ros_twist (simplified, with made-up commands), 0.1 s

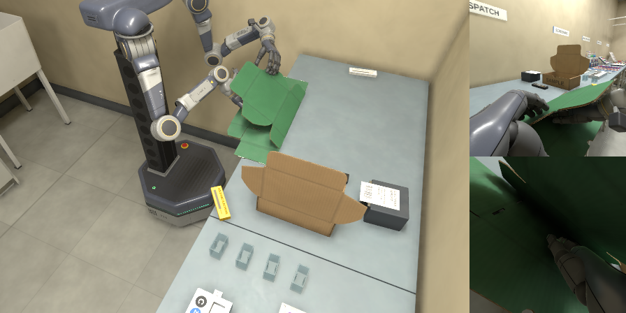R 455 -41 852, 17 0 -99, 99 1 17, 30, tips 55 104 75, 27 144 97, 5 154 101, -18 145 97, -40 121 88. L 426 124 987, -11 -74 -66, -80 46 -38, 85, tips 15 3 124, 21 -96 125, 4 -98 125, -12 -100 121, -28 -97 106. Base. Camera 799 -1036 1783, -26 61 -74, 92 39 0

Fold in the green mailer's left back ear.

right_twist: {linear: {x: 0.000, y: 0.000, z: 0.000}, angular: {x: 0.00, y: 0.00, z: 0.00}}
right_gripper: {position: 0.015}
right_thumb: {thumb_x: 0.000, thumb_y: 0.000, thumb_z: 0.000}
right_index: {index_x: 0.000, index_y: 0.000, index_z: 0.000}
right_middle: {middle_x: 0.000, middle_y: 0.000, middle_z: 0.000}
right_ring: {ring_x: 0.000, ring_y: 0.000, ring_z: 0.000}
right_little: {little_x: 0.000, little_y: 0.000, little_z: 0.000}
left_twist: {linear: {x: 0.157, y: 0.011, z: 0.170}, angular: {x: -0.42, y: 0.79, z: -0.11}}
left_gripper: {position: 0.084}
left_thumb: {thumb_x: 0.000, thumb_y: 0.000, thumb_z: 0.000}
left_index: {index_x: 0.000, index_y: 0.000, index_z: 0.000}
left_middle: {middle_x: 0.000, middle_y: 0.000, middle_z: 0.000}
left_ring: {ring_x: -0.002, ring_y: 0.014, ring_z: -0.003}
left_little: {little_x: 0.000, little_y: 0.000, little_z: 0.000}
cmd_vel: {linear: {x: 0.000, y: 0.000}, angular: {z: 0.00}}
